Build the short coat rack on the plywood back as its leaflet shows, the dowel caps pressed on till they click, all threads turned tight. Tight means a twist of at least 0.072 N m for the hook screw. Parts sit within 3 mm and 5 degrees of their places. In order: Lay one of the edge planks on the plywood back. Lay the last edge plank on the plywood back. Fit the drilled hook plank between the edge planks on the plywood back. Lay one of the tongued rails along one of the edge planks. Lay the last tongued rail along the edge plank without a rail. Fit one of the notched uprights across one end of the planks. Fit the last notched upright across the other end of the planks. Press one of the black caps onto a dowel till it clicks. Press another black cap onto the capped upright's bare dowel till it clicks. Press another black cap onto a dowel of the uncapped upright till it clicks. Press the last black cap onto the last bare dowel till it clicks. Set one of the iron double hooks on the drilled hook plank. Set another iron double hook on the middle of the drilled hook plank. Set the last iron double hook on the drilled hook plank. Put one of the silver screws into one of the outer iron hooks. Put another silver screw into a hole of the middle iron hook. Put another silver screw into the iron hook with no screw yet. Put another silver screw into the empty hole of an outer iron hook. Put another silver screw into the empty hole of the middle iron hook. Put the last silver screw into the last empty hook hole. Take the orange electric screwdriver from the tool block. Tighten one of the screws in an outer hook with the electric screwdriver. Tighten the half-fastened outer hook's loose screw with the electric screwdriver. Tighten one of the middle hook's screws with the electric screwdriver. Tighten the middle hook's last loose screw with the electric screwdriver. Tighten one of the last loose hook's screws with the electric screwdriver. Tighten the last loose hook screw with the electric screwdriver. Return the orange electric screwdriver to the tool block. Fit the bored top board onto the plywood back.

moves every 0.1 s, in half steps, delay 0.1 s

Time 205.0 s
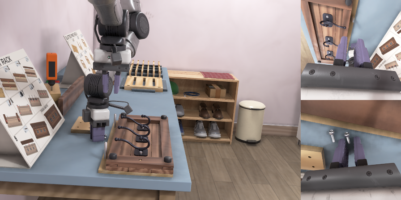C514 R465616550500600500538500408015e487527616 L480563505500600500400500500018e475479432

hold
hold
hold
R500496500
R500478500
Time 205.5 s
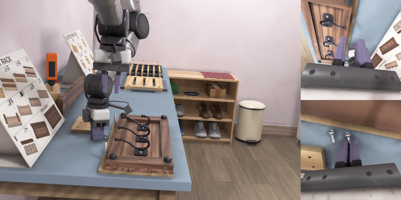C514 R465616550500600500538500408003e487527616 L480563505500600500400500500021e475479432

R500458503500502497500e512502523
R502440510497516487500e521500531
R505434519498532477500 L499500504
R508444528496544468500 L501502524504506508500
R509460533495550462500 L500506547507514516500
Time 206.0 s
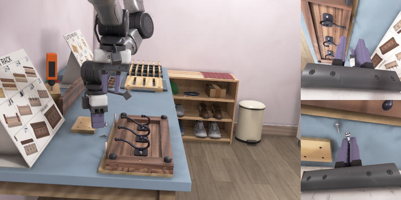C514 R466604552509600498526495404003e493527622 L480563505500600500400500500021e475479433

R507466535495554459500 L500510581512524526500
R507466532495554459500 L499512607514532536500e525578555
R509464533495554459500 L503512620516536540500e526584566
R507464532495554459500 L502512625518536541500e525580570
R505464528494552461500 L502512625518536541500e521574575
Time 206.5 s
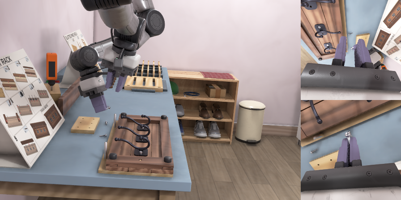C514 R468593561540589480473490404003e503524626 L480566528475596514407472523021e481496444

R504466527494548464500 L501512623516536540500e514566577
R503474521495536472500 L497516612514532536500e505558572
R501484511497526482500 L493522596512526529500e496548564
R499492504501514490500 L486528564509516518500
L482528534
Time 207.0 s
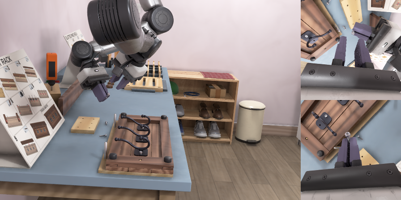C514 R469585568552574457437499423003e510521626 L479570560452579539433439542021e484514465

L487518512502502501500
L496506502
hold
L498500499
hold
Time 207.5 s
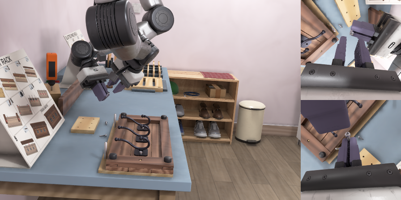C514 R469585568552573456435501424003e511521625 L477574564451576542436436543021e482516469

L500500500
L500502500
L495508506498500499500
L489514509
L485518511500500497500
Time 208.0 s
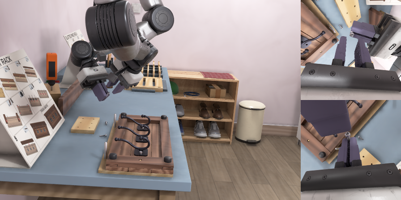C514 R469585568552574457435501424003e511521625 L476576565451577541436436543021e482517469

L488518508
L491516508498500499500
L495512506
L496506505
hold
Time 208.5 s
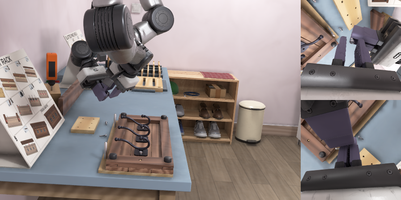C514 R469585568552574457435501424003e511521625 L473580567452578541435437543021e480519472

L500500500
hold
hold
L500500500500500500479
hold
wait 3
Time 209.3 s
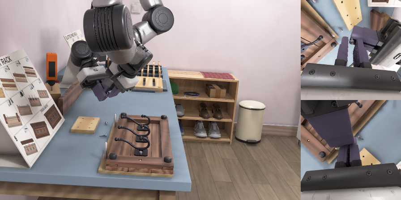C514 R468585568552574457435501424003e511521625 L473580567452578541435437543010e480519472

hold
hold
hold
R502500501498500499514
hold
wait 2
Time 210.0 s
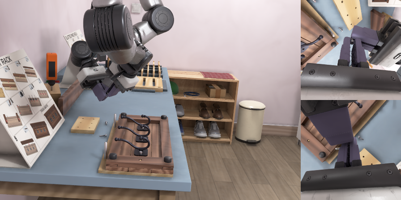C514 R469585568552573456435500424003e511521625 L473580568452578541435438543008e480519472

hold
hold
R493492505 L506496492500498497500
R483478514 L518488479498496493500
R475464536500498503500 L534496453494486485500
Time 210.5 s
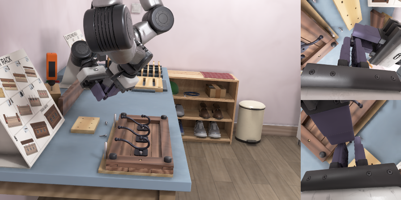C514 R468584568552573456435500424017e511521626 L473580567452578540434438543008e481518472

R470458566502496504500 L549516426488472471500
R477474559503486513500 L560530410482464462500e527472465
R490504512507468526500 L562536401481462458500e521470463
R500526472510456537500 L565536395479460456500e519468461
R505534457512452542500 L568534395480460455500e517468462
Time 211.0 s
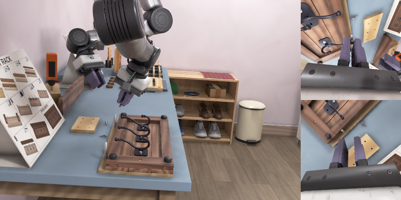C514 R462578579549580464446496416017e509522634 L487584547469593520411464529008e487511463

R506534455511452543500 L562536411484464460500e509474468
R505534454509454542500 L549542426486470467500
R505532454509454542500 L534544450490480478500
R504532451509454542500 L515542476495490488500
R503540456509458536500 L505532494
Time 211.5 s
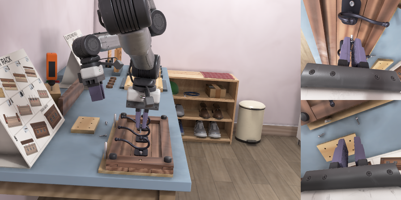C514 R464587566522597491491493401017e503525633 L502595525498600501400498502008e490506456

R503556466508466531500
R502562478505478519500 L500502500
R501556490501492508500e476506488
R498536499
R500516503
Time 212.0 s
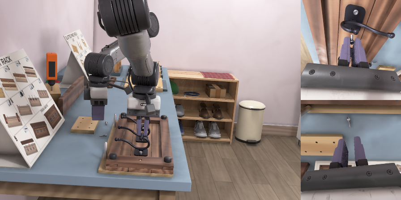C514 R464602558500600500519500402017e496527628 L502599524500600500400500500008e490507457

hold
hold
hold
L500502500
R500500500 L500506500
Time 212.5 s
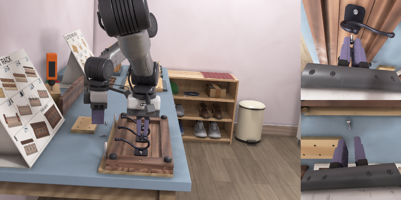C514 R464604558500600500519500402017e495527627 L502599524500600500400500501008e490507457

L500508500
L499510502498500499500
L500512500
L500512500
L500510500
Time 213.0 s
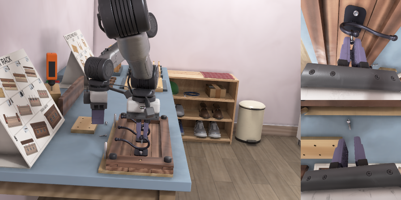C514 R464604558500600500518500402017e495527627 L502602524501600499400501501008e490508458

L500510500497500500500
L500512500
L500512500
L500510500
L500510500
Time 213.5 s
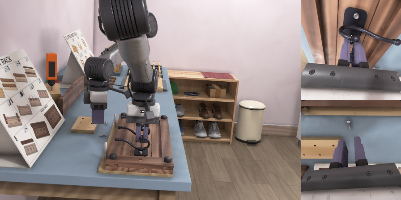C514 R464604558500600500518500402017e495527627 L502605524501600498400501501008e490509460

L500512500
L500512500
L500510500
L500510500
L500510500
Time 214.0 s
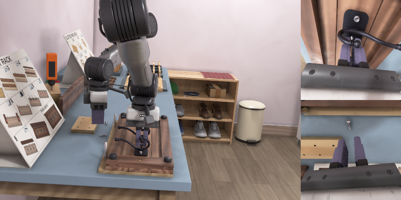C514 R464604558500600500518500402017e495527627 L502608524501600498400501501008e490511462

L500510500
L500508500
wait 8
L500500500500500500510
hold
hold
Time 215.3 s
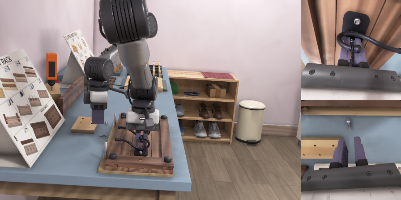C514 R464604558500600500518500402017e495527627 L502610524501600498400501501008e490511463

hold
hold
hold
R500512500 L500490500
R500534500 L500470500
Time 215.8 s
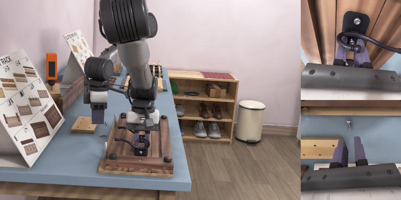C514 R464604558500600500518500402017e495527627 L502610524501600498400501501018e490511463

R498546499 L500442500
R500544497 L500416500
R500536500 L500398500
R500526500 L500388500
R500514500 L500382500e501462459
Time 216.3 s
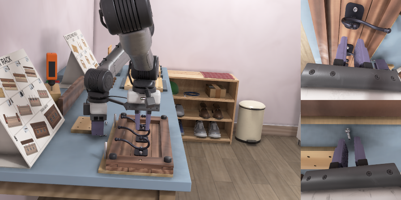C514 R464614558500600500518500402017e492527624 L502592524501600498400501501018e491504455

L497382497e500462463
L476404482
L446438455
L422470434502500501500
R498500499 L416490429
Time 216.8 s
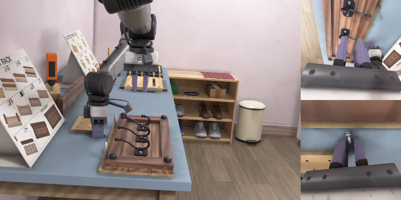C514 R465616558500600500518500402017e491528623 L497565519501600498400501501018e488492443

L428498440503500500500
L446500455
L468500473
hold
hold
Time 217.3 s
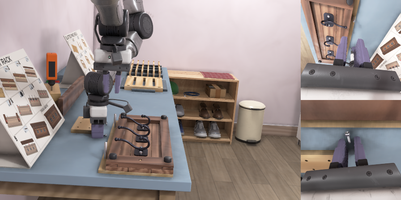C514 R464616558500600500518500402017e491528623 L480563505501600500400501501018e477479433

hold
hold
R500500500500500500483 L500500500500500500503
hold
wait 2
L500500500499500502503
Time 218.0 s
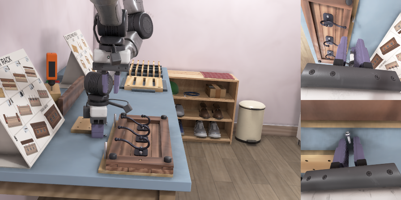C514 R464616558500600500518500402009e491528623 L480563505501600500400501501018e477479433

hold
hold
hold
R500490500
R500472500
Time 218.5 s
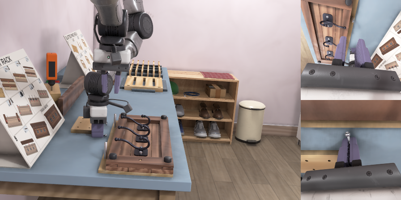C514 R464616558500600500518500402002e491528623 L479563505500600499400500501021e478479433

R503452503500506494500
R505436507497516485500
R504436514494528476500e526494525 L501502511502504504500
R507450519491538467500 L500504534507510511500
R509462521491544461500 L500508565510518522500
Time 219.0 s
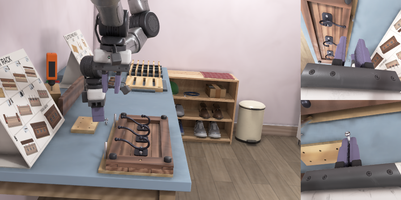C514 R465601560513599495502494400002e497526628 L480564507498600501400498503021e478480433

R510464519489546460500 L500512594513528532500
R509464518489546460500 L501512613515534538500e528580560
R507464519489544460500 L502512622516536540500
R507464516489544460500 L500512625518536541500
R507464516491542461500 L504510626518538541500
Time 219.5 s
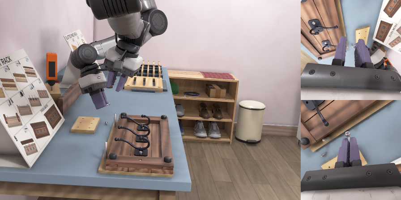C514 R468591565543586473458492410002e504524629 L479567535469593519411465528021e485498446

R505470512493534468500 L502512619518536538500
R502478507495524478500 L495518605514530533500e497554568
R500488503496516486500 L487526581511520525500
R500496503 L482532550505510512500
L485526521
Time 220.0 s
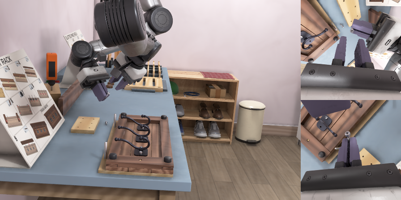C514 R469585568552573456435500424002e509521628 L478572563451577541436436543021e487514466

L491512505
hold
hold
L500500500
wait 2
L496508505502500501500
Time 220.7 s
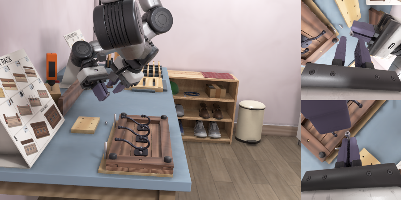C514 R469585568552573456435500424002e510521628 L476575565451577541436436543021e486516468

L489516509
L488518511
L489518509
L491514508
L492510506
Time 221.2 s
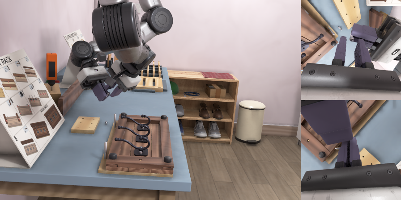C514 R469585568552573456436500424002e510521628 L474579567450576541436436542021e485517471

L496506505
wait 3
L498500499500500500479
hold
L500500500
hold
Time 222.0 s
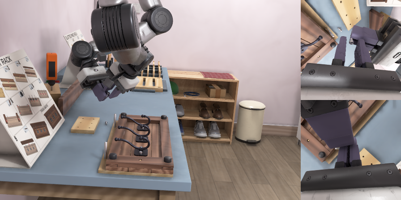C514 R469585568552573456435500424002e510521628 L473580568450576541436436542021e484518472

hold
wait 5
R500500500500500500515
hold
hold
hold
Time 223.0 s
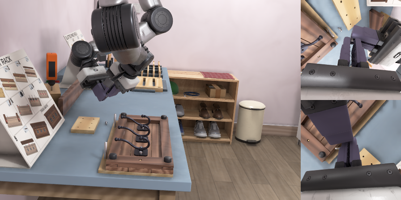C514 R468585568552573456436500424002e510521628 L473580568451576541436436542008e485518472

hold
hold
R495490506 L508496494500498497500
R482474519 L520490485498494493500
R474464543502502501500 L535496477493486484500
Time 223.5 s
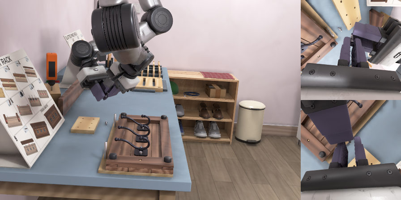C514 R468584568552573456436500424017e510521628 L474580567451577541436436542008e485518472

R468460575506506502500 L547516472488474471500
R480480577516518509500 L557530469484466460500e532498511
R500514547533532517500 L562534466482462456500e531500513
R515536520543542523500 L565534463480462455500
R518542510546546526500 L568534463480462455500
